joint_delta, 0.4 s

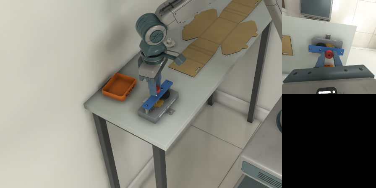R joints 21 33 69 105 -34 66 -134, 464 234 96, 0 0 -100, -24 97 0, 26. Torso joints 370. Camera -96 917 961, 48 -52 -71, -79 -61 -8

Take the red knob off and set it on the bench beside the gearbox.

R449446479514557488677474
